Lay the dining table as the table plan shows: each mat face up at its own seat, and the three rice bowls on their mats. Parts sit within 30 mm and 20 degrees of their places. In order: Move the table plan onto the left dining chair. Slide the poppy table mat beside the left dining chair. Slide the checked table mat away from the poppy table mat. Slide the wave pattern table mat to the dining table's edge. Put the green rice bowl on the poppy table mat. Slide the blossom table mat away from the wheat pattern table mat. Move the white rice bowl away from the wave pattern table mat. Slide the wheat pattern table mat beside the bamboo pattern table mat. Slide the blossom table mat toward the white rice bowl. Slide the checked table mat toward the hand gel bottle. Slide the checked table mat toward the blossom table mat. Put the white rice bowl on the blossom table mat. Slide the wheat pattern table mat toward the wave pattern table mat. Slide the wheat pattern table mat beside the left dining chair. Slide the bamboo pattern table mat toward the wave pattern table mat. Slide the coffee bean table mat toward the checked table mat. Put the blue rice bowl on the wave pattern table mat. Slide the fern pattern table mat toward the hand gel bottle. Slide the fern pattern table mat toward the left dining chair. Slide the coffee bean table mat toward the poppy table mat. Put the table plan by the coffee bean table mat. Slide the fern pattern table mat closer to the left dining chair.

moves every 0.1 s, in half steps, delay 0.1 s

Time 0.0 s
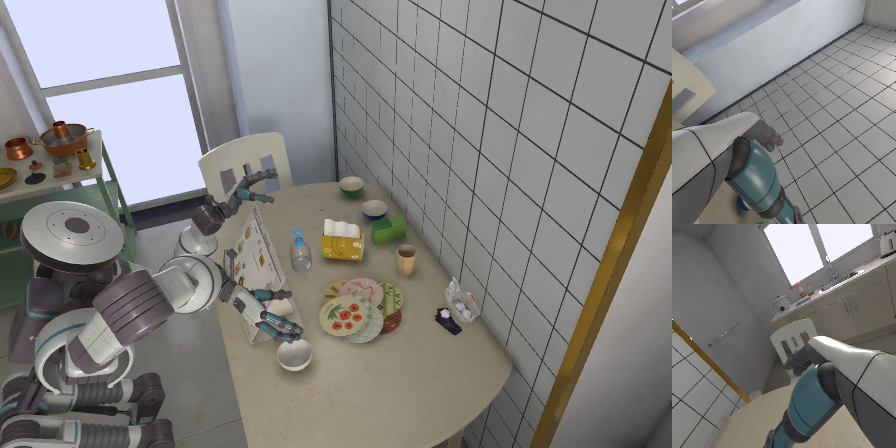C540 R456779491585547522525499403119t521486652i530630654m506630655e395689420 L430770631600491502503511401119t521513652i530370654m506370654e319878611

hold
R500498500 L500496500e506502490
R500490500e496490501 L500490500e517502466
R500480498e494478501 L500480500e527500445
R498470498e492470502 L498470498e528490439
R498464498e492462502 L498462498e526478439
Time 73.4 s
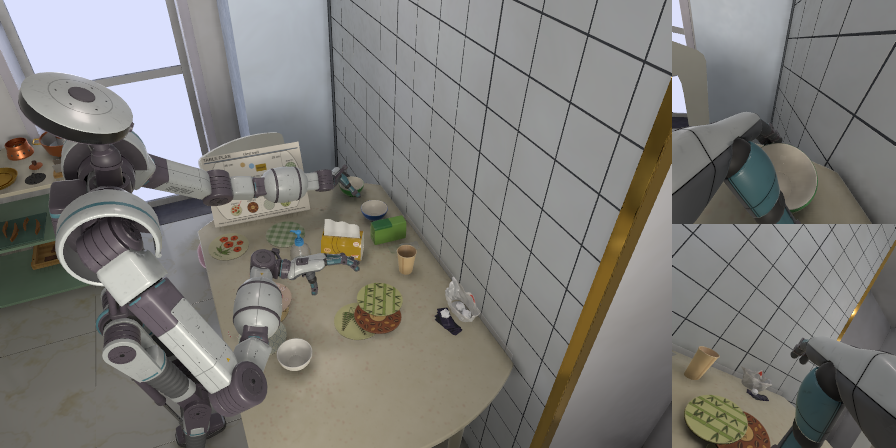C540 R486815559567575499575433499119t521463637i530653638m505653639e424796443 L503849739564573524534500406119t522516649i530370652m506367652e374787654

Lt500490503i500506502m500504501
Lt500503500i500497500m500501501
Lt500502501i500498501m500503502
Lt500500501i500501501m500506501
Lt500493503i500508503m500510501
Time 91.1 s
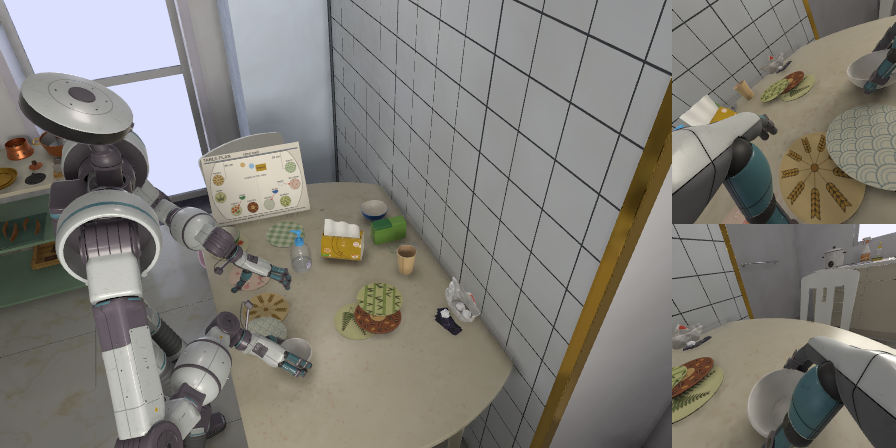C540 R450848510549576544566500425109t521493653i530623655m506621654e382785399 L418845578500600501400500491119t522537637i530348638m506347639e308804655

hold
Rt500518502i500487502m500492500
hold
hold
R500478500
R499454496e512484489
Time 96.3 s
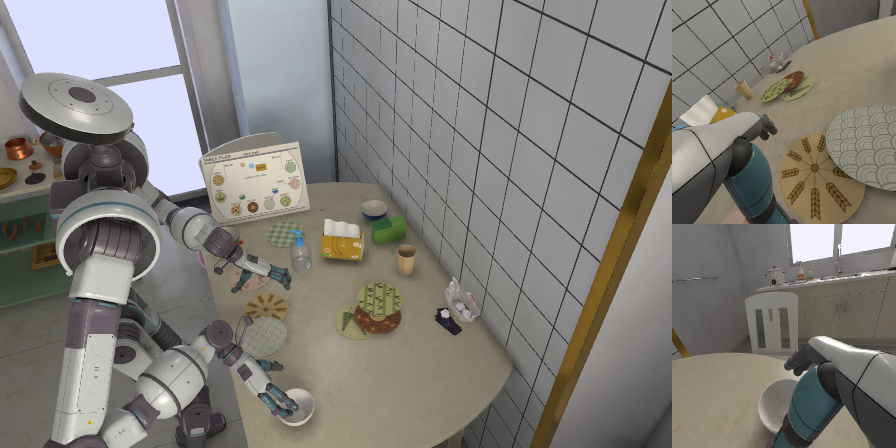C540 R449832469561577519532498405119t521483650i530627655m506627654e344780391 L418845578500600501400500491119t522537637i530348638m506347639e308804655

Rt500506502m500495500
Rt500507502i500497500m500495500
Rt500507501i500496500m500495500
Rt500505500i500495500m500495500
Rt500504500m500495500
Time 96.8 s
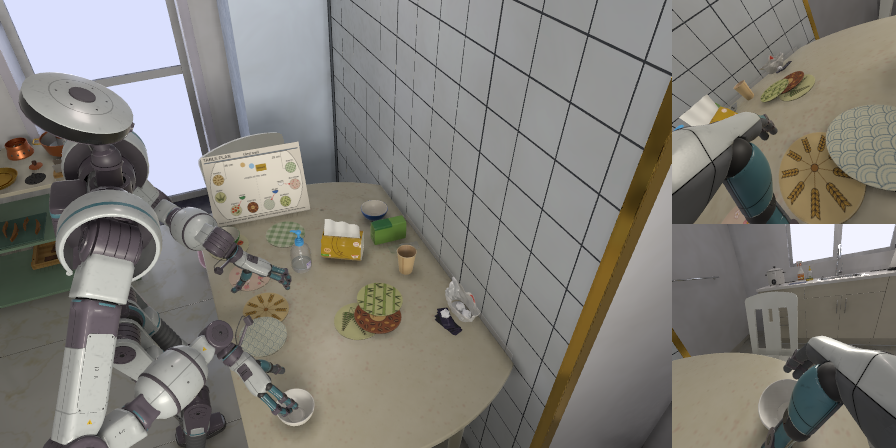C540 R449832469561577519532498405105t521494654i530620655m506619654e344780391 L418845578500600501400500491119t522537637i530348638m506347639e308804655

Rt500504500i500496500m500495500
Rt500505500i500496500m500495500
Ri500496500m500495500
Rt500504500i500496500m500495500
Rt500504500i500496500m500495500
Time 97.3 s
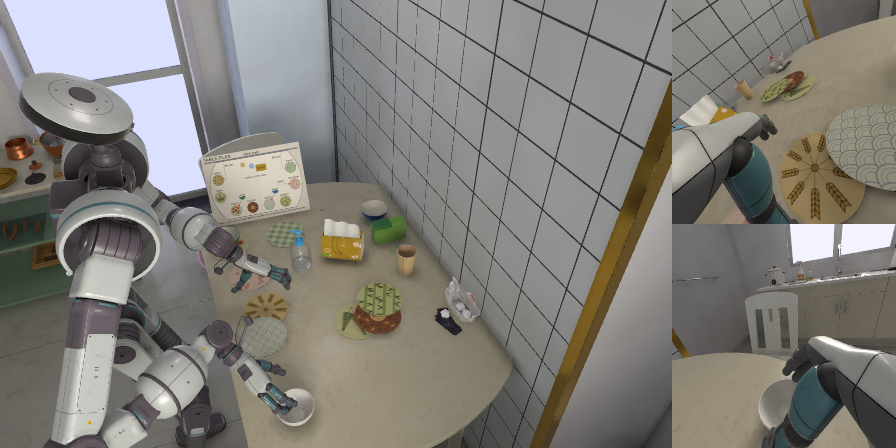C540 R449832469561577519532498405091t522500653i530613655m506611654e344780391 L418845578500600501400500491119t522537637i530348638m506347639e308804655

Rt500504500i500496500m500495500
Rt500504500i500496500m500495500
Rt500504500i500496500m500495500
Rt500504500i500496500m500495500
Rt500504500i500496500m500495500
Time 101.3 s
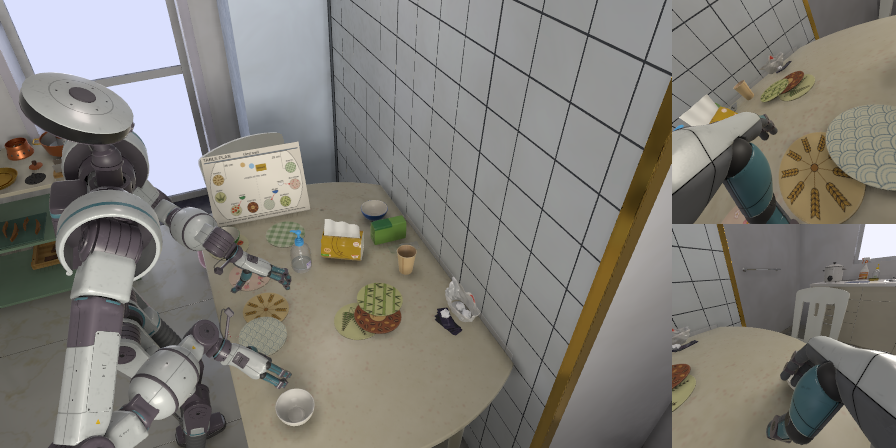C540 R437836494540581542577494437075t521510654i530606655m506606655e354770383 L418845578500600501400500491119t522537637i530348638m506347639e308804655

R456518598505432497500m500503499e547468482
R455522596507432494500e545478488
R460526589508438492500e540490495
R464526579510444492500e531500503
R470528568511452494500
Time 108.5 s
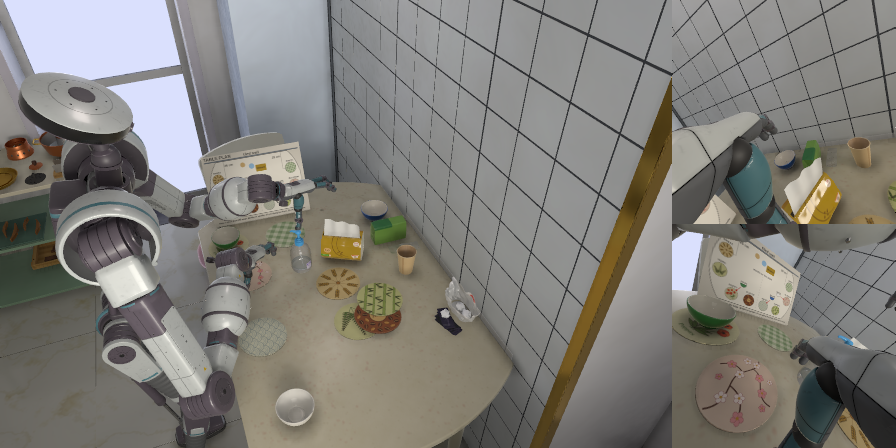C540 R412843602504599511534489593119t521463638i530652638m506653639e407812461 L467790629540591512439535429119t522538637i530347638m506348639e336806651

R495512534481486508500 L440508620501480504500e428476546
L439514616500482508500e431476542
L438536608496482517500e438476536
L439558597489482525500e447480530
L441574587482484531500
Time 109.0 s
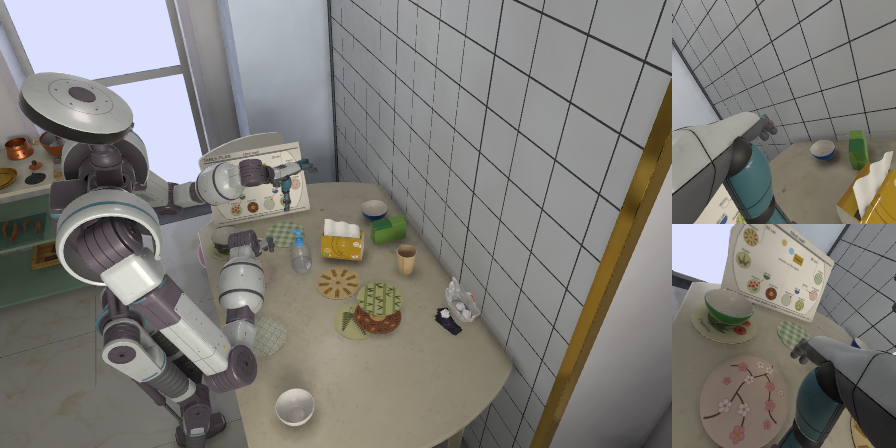C540 R411845607500600500526501597119t521463637i530653638m506653639e412811469 L451795659530594515449529419119t521538637i530347638m506347639e319800661

L443590578479486535500
L444598572481488535500
L446600563484488530500e469492507
L451596549490490519500e462496502
L460590540494492511500e458500495
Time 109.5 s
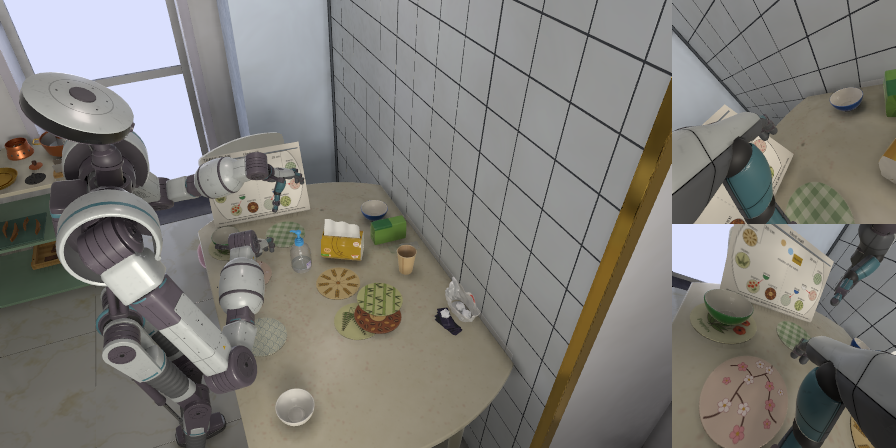C540 R411845607500600500526500596119t521463637i530653638m506653639e412811469 L435819677502600500455501411119t521538637i530347638m506347639e310797663

L465582528
L476562522500498502500
L484540510
L495514503
hold
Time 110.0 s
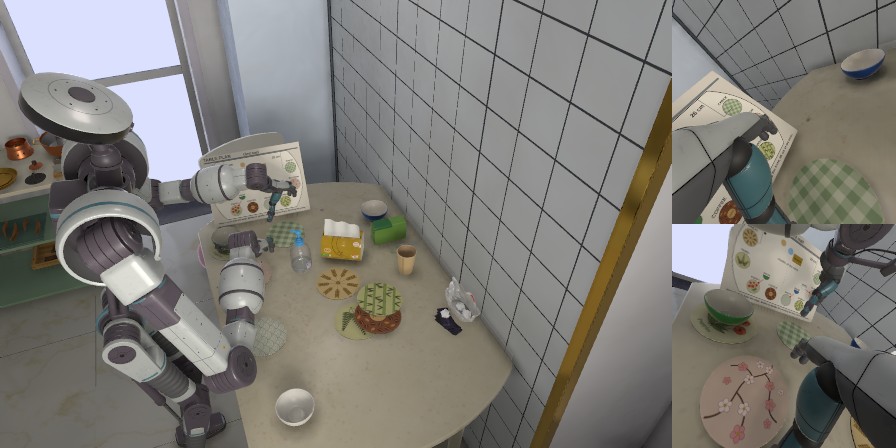C540 R411845607500600500526500596119t521463637i530653638m506653639e412811469 L429835682498600499457498410119t521538637i530347638m506347639e303798661

hold
hold
hold
R483516508502494500500t500504503i500495504m500496503
R467532515502486498500t500506504m500495504
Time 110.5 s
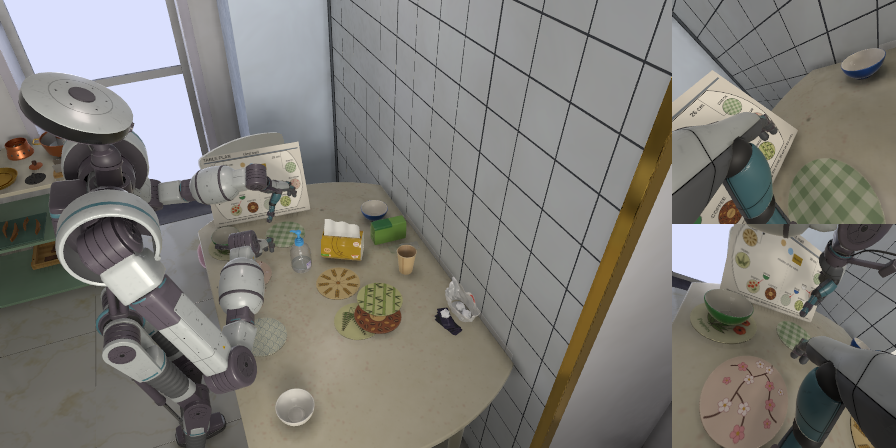C540 R410846608500600500525500597119t521463638i530652639m506652639e412811469 L429835682498600499457498410119t521538637i530347638m506347639e303798661

R455544520503480497500
R457544520503480497500i500498501m500498502
R465546516502484500500
R476544511502490500500t500499500
R487536507t500501500i500496502m500497500
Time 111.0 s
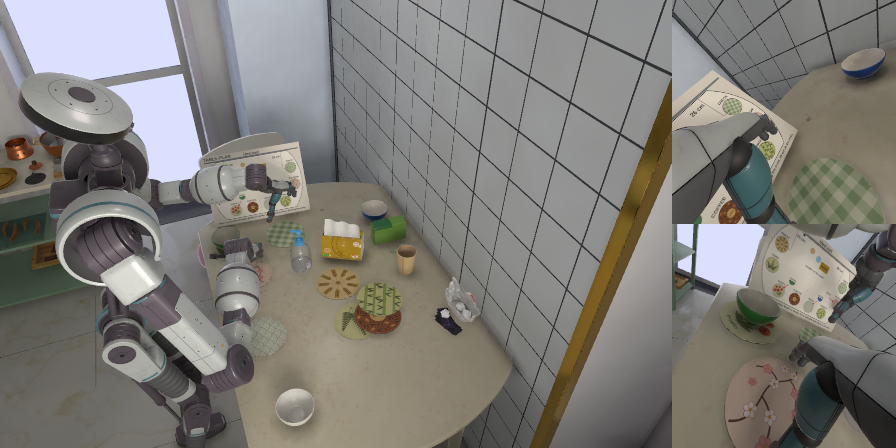C540 R401857612502600502511498599119t521468641i530647642m506648643e410813471 L429835682498600499457498410119t521538637i530347638m506347639e303798661

R496528501t500496498i499500500m500499500
R500516500t500499500i500499501m500499501
Rt500502501i500498501m500499501
R502514498
Rt501504502i500497502m500498502
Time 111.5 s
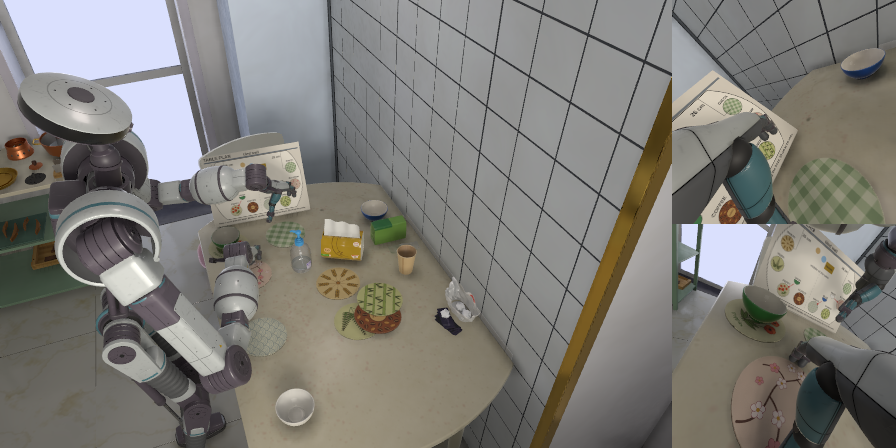C540 R400859613502600503510497599119t521467641i530646643m506647642e408814471 L429835682498600499457498410119t521538637i530347638m506347639e303798661

Rm500497503
R502512498i500496502
R503512495t500504502m500496502
R505512495i500496502m500496502
R507510492498498500500
R517510482498492500500
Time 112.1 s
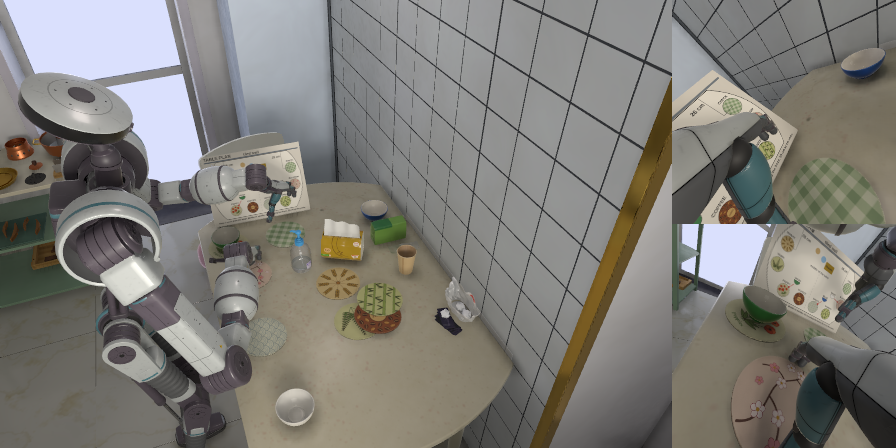C540 R400859612502600503510497599119t522468641i530646643m506648643e409813471 L429835682498600499457498410119t521538637i530347638m506347639e303798661

R528510467498486500500
R545510443498476500500t497504502i500495503m500494503
R559510424496468501500
R573512410496464501500
R580512409497462503500i499494502
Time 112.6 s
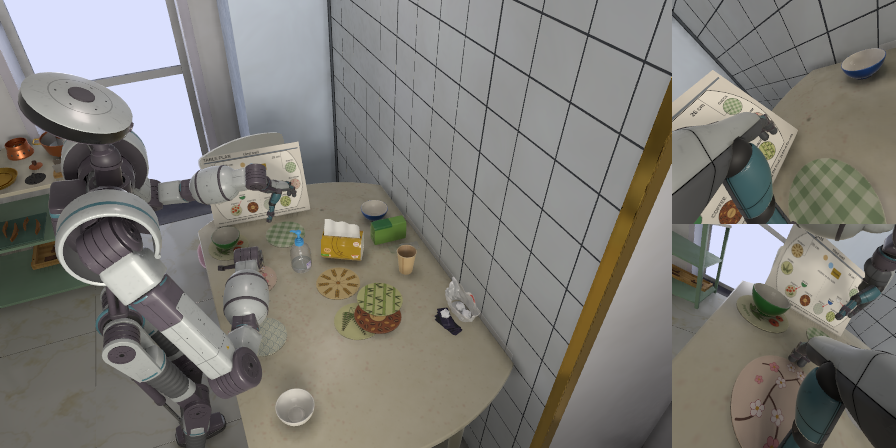C540 R409859601502600503490497599119t522469642i530646644m506648644e423802458 L429835682499600499457499410119t521538637i530347638m506347639e303798661

R589512413497464503500
R597512419496470501500t499504502
R603512426496482501500
R606512432t499504502
R607510429494498501500
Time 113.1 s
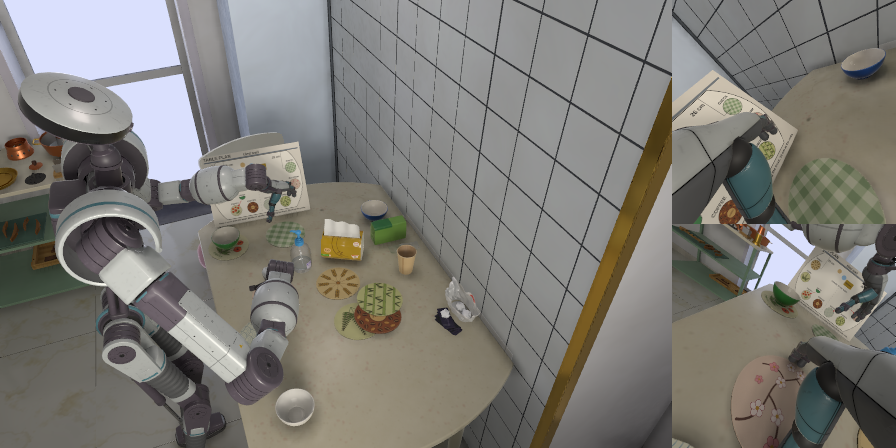C540 R431859582502600503466497594119t523469642i530645644m507647645e437784444 L428835682498600499457498410119t521538637i530347638m506347639e303798661

R602510424496498501500
R594512416
R582512408
R570512397
R555512388
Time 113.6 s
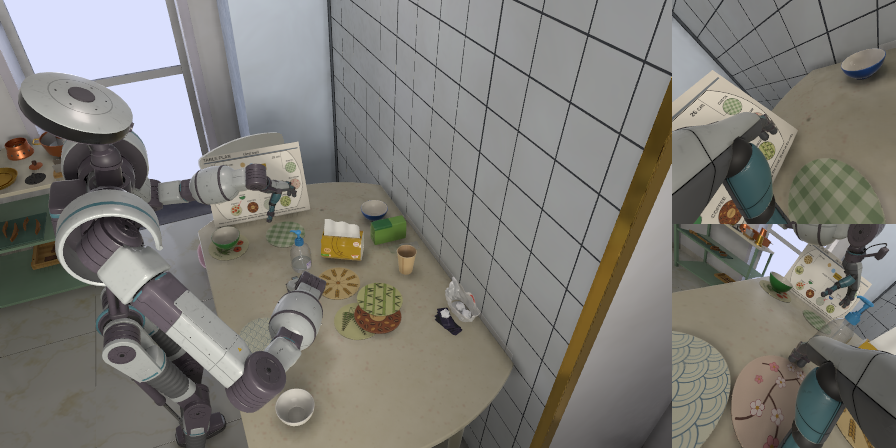C540 R454859563501600503465498594119t522470642i530645644m506647645e438775431 L429835682499600499457498410119t521538637i530347638m506347639e303798661

R544512382 L502500500
R535512378
R528512377
R528512377496498501500
R531512379
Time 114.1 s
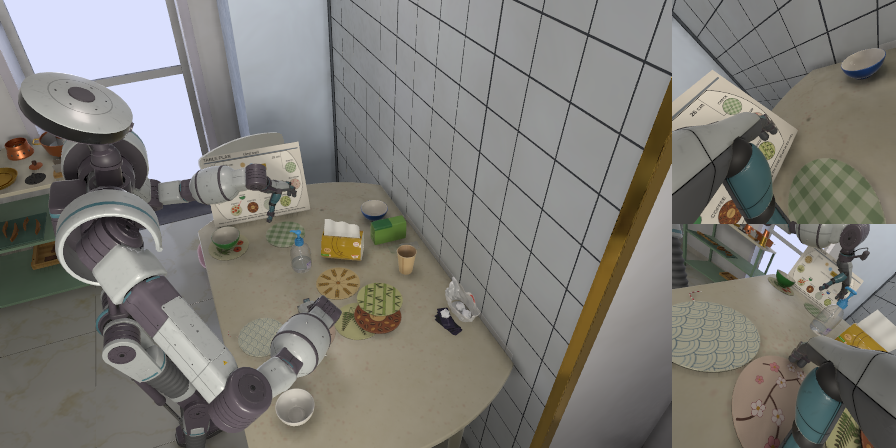C540 R464859534501600503465498594119t521470642i529645644m506647645e431765413 L429835682499600499457498410119t521538637i530347638m506347639e303798661

R537512379
R539512381496494501500
R546512383496490501500
R551512385498488500500
R551512387498486500500
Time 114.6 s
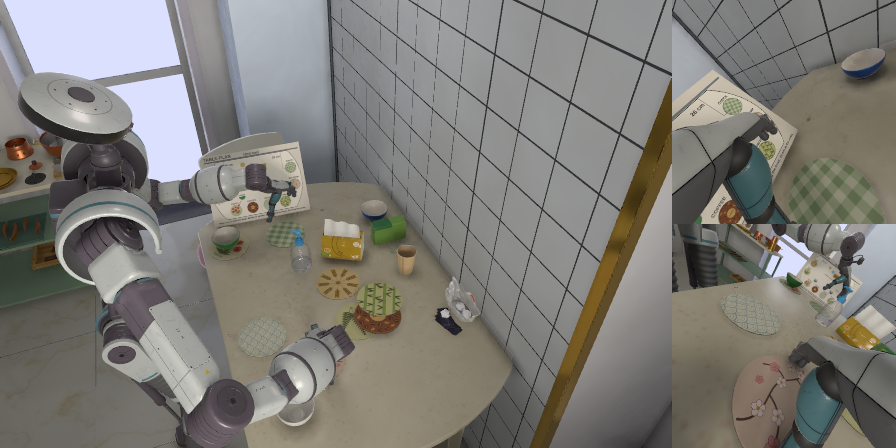C540 R474860506501600503460498592119t521470642i529645644m506647645e426757402 L428835682499600499457498410119t521538637i530347638m506347639e303798661

R553512386498484498500t502503501i500494503m500494502
R556512390496480501500
R562512390496474501500t501503501
R565512396498466500500t499503501
R570512399498460498500
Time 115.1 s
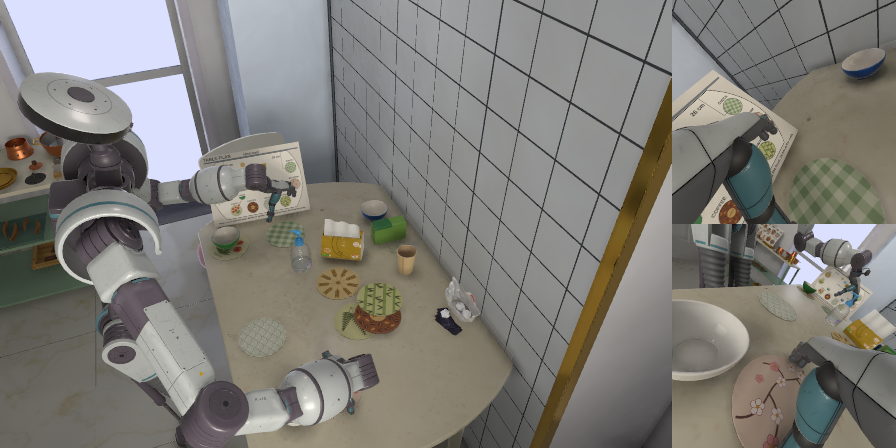C540 R488860480501600503444498583119t524471642i529646644m506647645e426756402 L428835682499600499457498410119t521538637i530347638m506347639e303798661

R571512405496460499500i501493503
R569512411496462501500
R561512421496468501500
R549512436496474499500t499503502
R538514449496478499500i500495503
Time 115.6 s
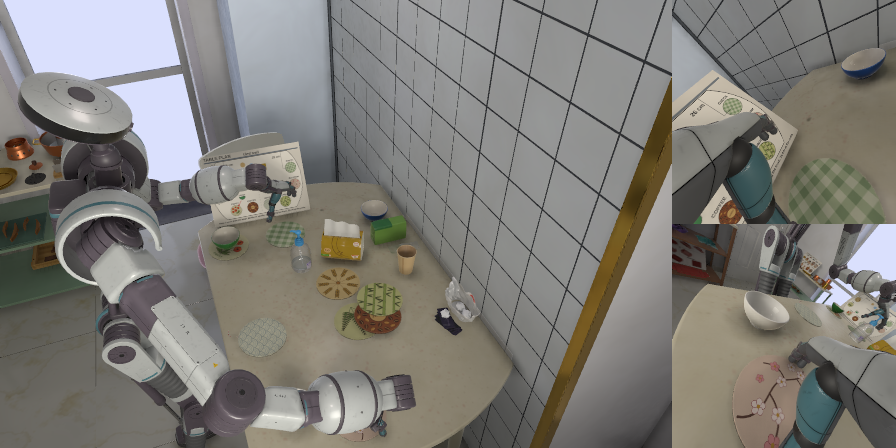C540 R504860459500600503421498562119t522472642i530645644m505646645e435759412 L429835682498600499457498410119t521538637i530347638m506347639e303798661

R522514469
R509514484i500494503
Rt501503501m501494502
Ri501493503m501494503
L503504495t500498502i500503502m500501501
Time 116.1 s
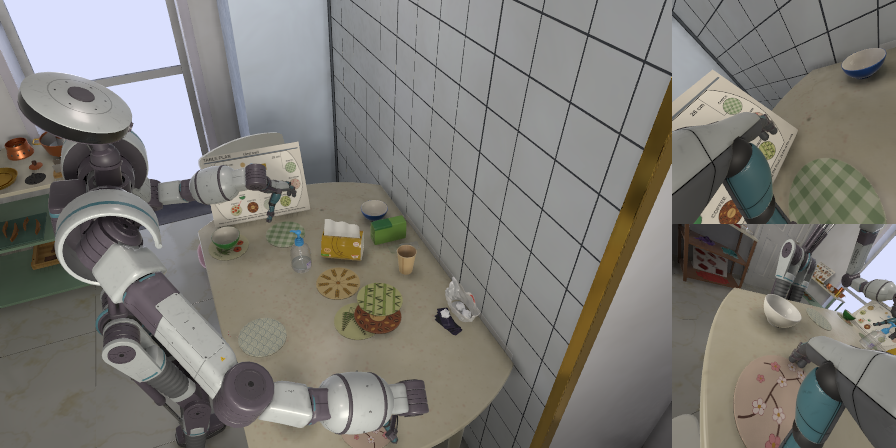C540 R508860454500600502417499556119t521473643i529646644m505647645e437759415 L428835683499600499457498410119t521538637i530347638m506347639e303798661

L506526482502502500500t500494504i500505504m500504504
L507552466502506500500i500505504m500504504
L508572453502508498500t500498501i500502501m500501500
R501514494498498498500i501494503 L510578451503510497500t500489505i500508503m500503500e488520472
Rt501502501 L509576457503508497500t500501499i500500501m500501501e491518475
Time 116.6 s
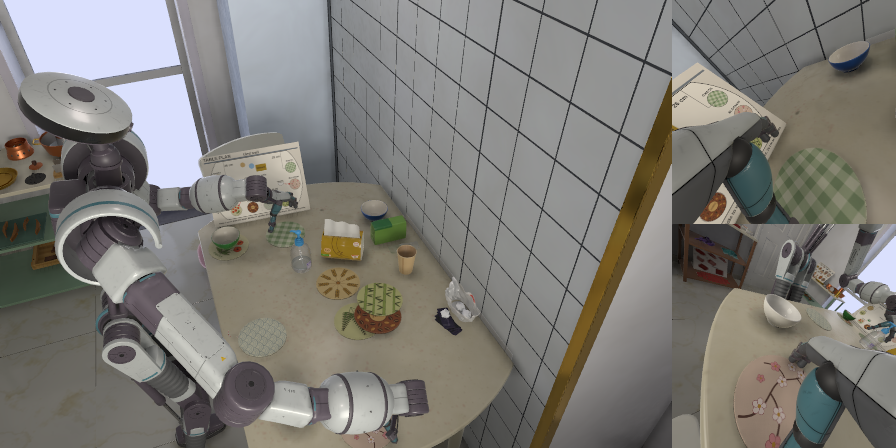C540 R508860454500600503417498556119t521473643i529645644m505647645e438759415 L430848675499600501453500412119t521530642i530354642m506351641e301802656

Rt501501501 L507566468502506500500t500501500i499500500m500500501
L504554481500504500500t500491504i500508503m500505502
L502538491t500499500i500501500m500501500
Rt501500500i501495502 L502522498t500504498i500496499m500499501
Lt501505497i501494498m500497500
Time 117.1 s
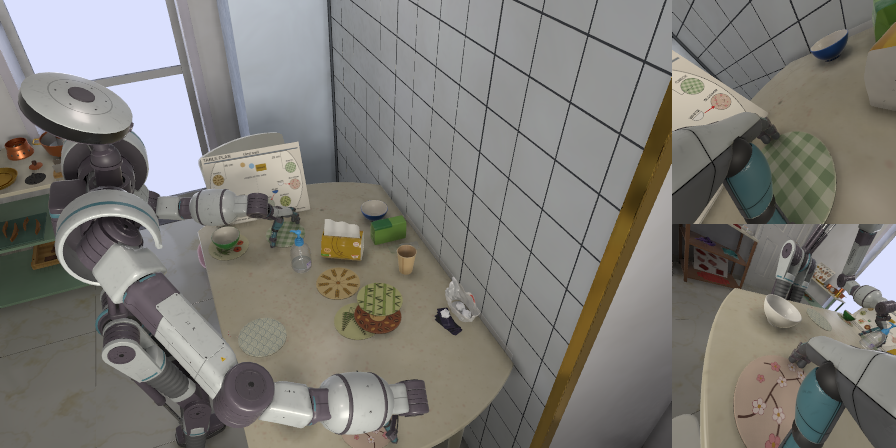C540 R508859454500600503417498556119t521472643i529645644m505647645e438759415 L431859670501600502450502413119t521529642i529356643m505353643e301805652

Rt501500500i501496502m501495502 Lt501504498i501495498
R503514495t501500500
hold
Lm501502501
L499510496t500496502i500504503m500501500
L499510494t500495503i500504502m500503501
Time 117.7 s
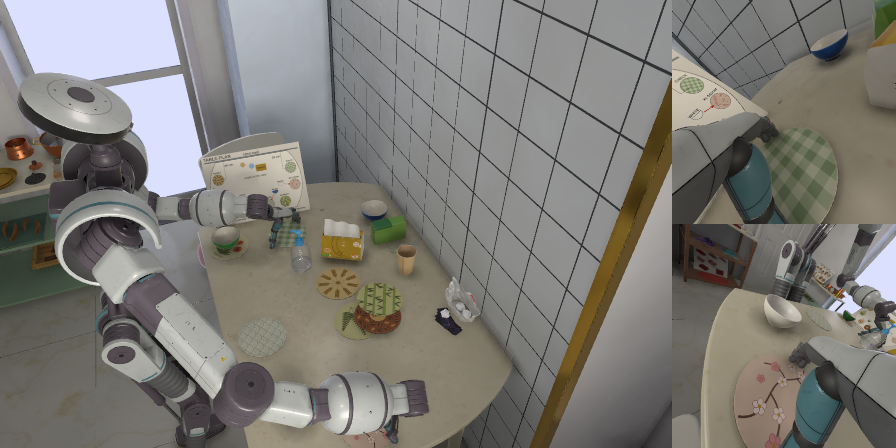C540 R508860454500600503417498556119t521472643i529645644m505647645e438759415 L431859670501600502450502413119t521532641i530352641m506351642e301805652

Rt501499500
L498512492t500495503i500505502m500504502
Ri501496502 L495512485500498502500t500495502
L490512473500492502500
L482514455500486502500t501498501i500503502m500502501
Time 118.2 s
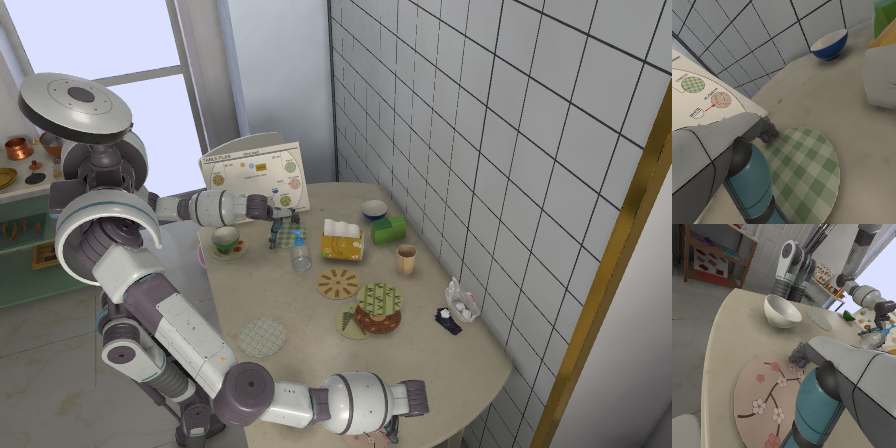C540 R508860454500600503417498556119t521471643i529645644m505647645e438759415 L430859668500600502452501412119t520527644i530353642m505352643e301806650

L473516432500484500500t502500500i500503502m500502501
L465514414500484502500i500504502m500503501
Ri501498501m501497501 L458514403500482502500t502499501m500504502
Ri501496502m501495502 L457512397500482502500i500505503
Ri501498501m501497501 L457512395500486502500
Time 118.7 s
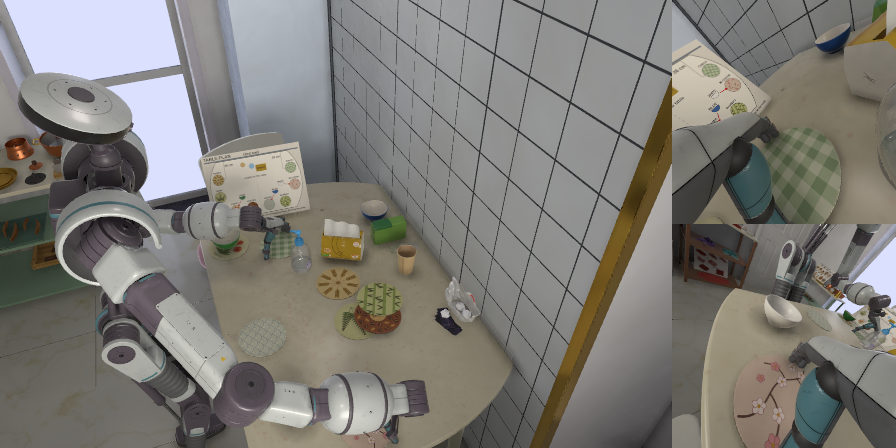C540 R508860454500600503417498556119t521471643i529645644m505647645e438759415 L421859649500600501465501406119t520526644i530353642m506352643e297813637

L460514394500488502500
L466514393500486502500t501499500i500505502
Rt501500500i501497501 L478514390500486502500
Rt501501500m501496501 L494514389500490502500
Rt501502501i501496502 L508512388500494502500m500504502
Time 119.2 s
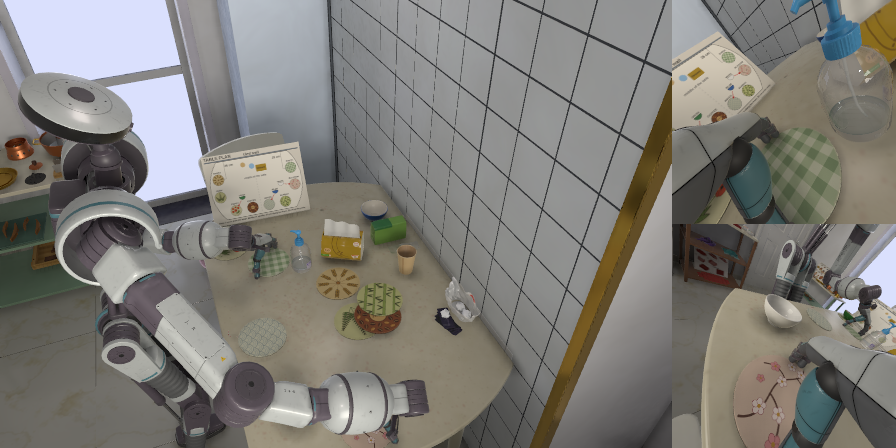C540 R508860454500600502417499556119t521472643i529645644m505647645e438759415 L414859623500600501475501403119t519525644i530354643m505352644e295820618

Rt501504502i501495503m501495502 L516512388
Rt501507503i501493503m501494502 L518514396
Ri501491504m501492503 L517514408498498502500
Rt501503501i501493503m501493503 L515512421
L513512436
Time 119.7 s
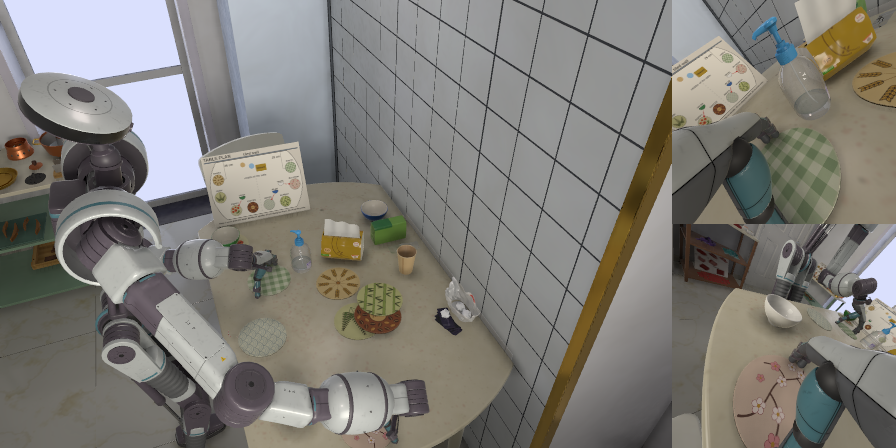C540 R508860454500600502417499556119t521473643i529645644m505647645e438759415 L418859600500600501477501403119t519525644i529354643m505352644e302825602

L510512453
hold
hold
hold
R498482500498502498500 L500480498500500500500t502499501i500503502m501503501e504498507
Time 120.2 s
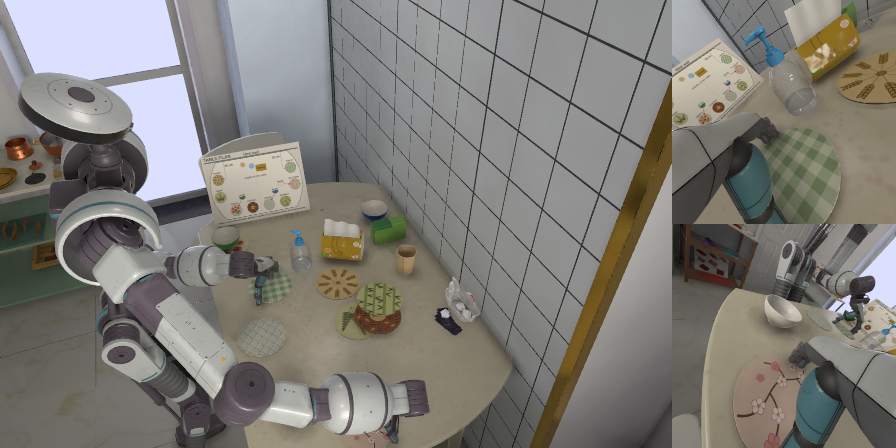C540 R508860454500600503417498555119t521472643i529645644m505647645e438759415 L420859595500600501477501403119t519525644i529354643m505352644e304825598

R492452510498508498500t501500501i501497501m501497500 L501448504501504496500t501500500i500501500m500501500e504498518
R473440543498524498500t500493497i500506495m501505495 L507418533506512480500t499502499i500498499m500498499e471492519
R445452577498542500500t500491495i500512491m500511492 L506416564511522467500t500508496i500493495m500494496e433482541
R428470604500556500500t500492495i500510493 L504428595519528457500t501510494i500492493m500493494e408464594
R424486611500562502500t500496497 L510442610525534454500i500495496e402444640
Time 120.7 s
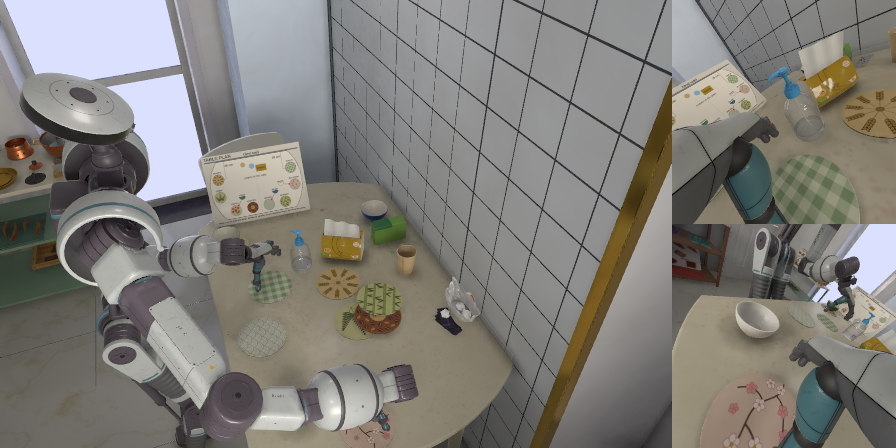C540 R499848467501600500435501576119t522464639i530651639m506652640e429752402 L422841606520598508466515407119t521533641i530350639m505349641e294822608

R423500615502564502500 L516458619528538459500e409428657
R425502615502564502500t500499499 L521468622532538466500t500502499e427418655
R426502610502564502500 L523474622532534479500e452414646
R427502608502562502500 L522474618530532487500e470412634
R432502599504554501500 L522472610525528494500e484416616
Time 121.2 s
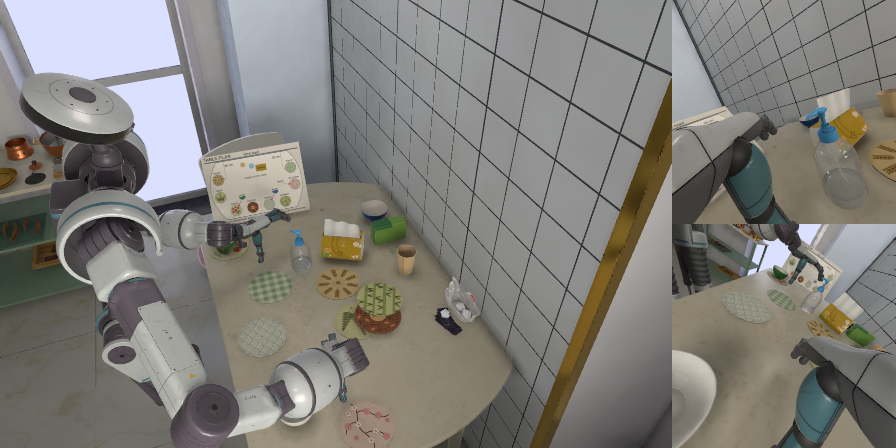C540 R480848495501600498485502599119t522462637i530652638m506653639e421748393 L429831637547585522447547430119t521537638i530348638m505347638e279802646

R437504587504548499500 L517476597520524500500e491422600
R444502580502544500500 L517474588518522500500t501500500e494424587
R445502577502544500500e477544505 L516474584516522500500e496420583
R446502579502544500500e462574512 L516472584516522499500e496416577
R443504578502544500500e457588520 L514472583514522499500e495416571
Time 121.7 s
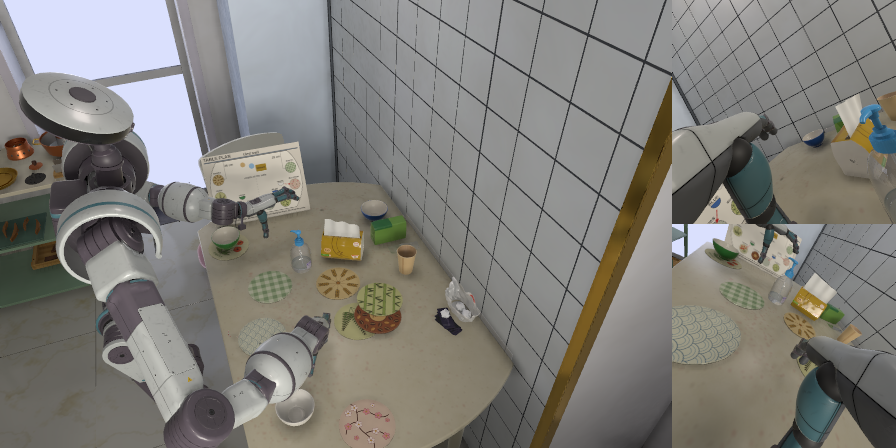C540 R466848516500600499526501597119t522463637i530652638m506653639e416756394 L434824660552581525434558451119t522538637i530348638m505347638e278782669

R443502584500548498500 L514472581514522497500e492420559
R438504589500552498500 L513476579511524495500e492428549
R435500598500554498500 L514476575511522494500e491444533
R430504601498556498500 L510482565509520494500e490464519
R432500603497558497500 L508482547507514492500e491482506
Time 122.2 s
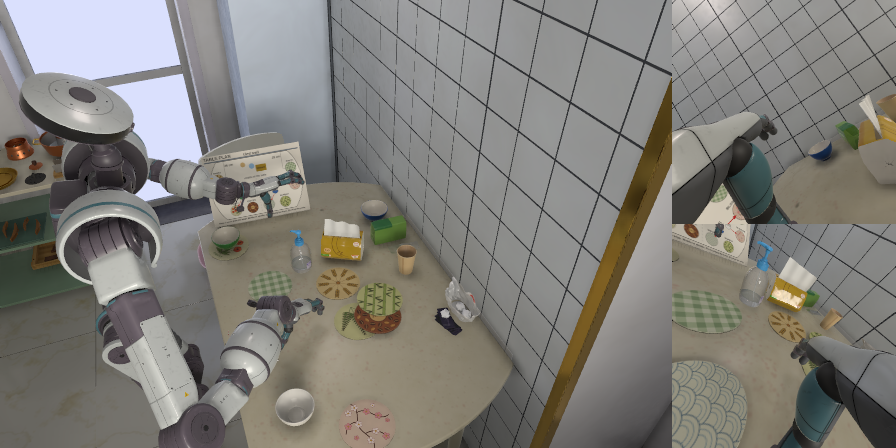C540 R450847540500600500566500575119t522463637i530652638m506653639e404785408 L438816679561576523429565471119t522538637i530348638m505347638e276765680

R430504599498556498500 L501498522503508497500
R432500599498556498500 L501500506502502498500
R432502599498554498500 L500502498
R432502599498554498500
R433500597495552497500
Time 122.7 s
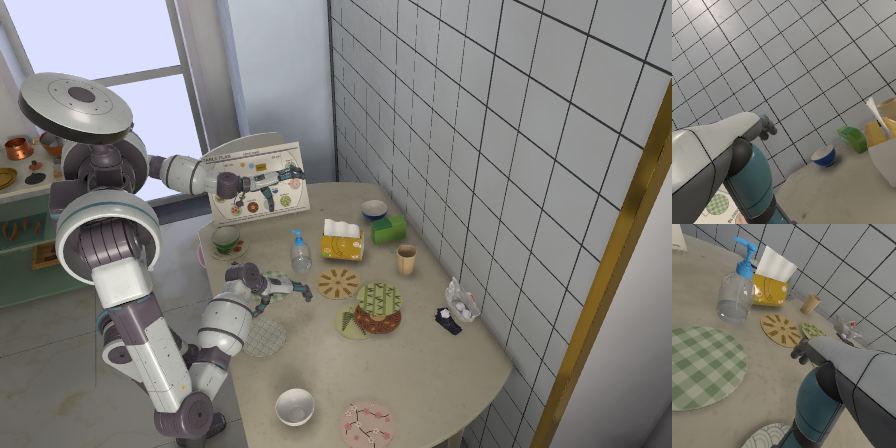C540 R433847565500600501594500535119t522463637i530652638m506653639e383816444 L438816682563575522429566475119t522538637i530348638m505347638e275764681

R434502592496550499500e426560659
R442502582496542499500e452538635
R455502567496534499500e474522606
R474500540498520498500e489510564
R489502515498508500500e497504525
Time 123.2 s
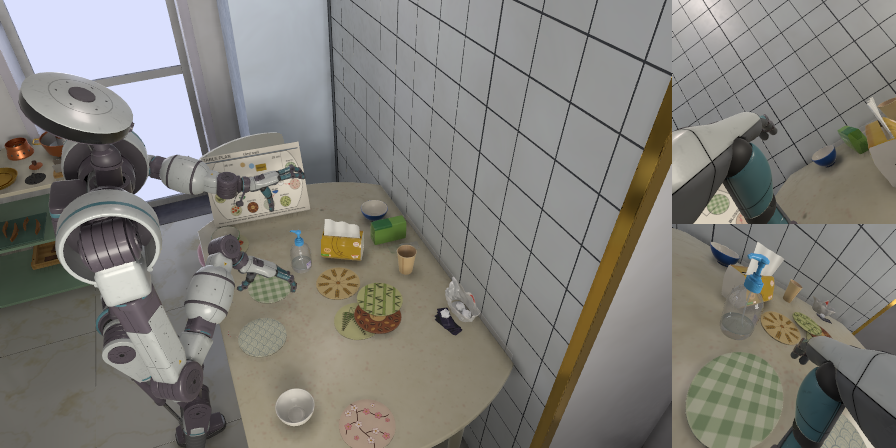C540 R421847583501600499600499501119t522463637i530652638m506653639e371825474 L438816682563575522430566475119t522538637i530348638m505347638e275764681

hold
hold
hold
hold
hold
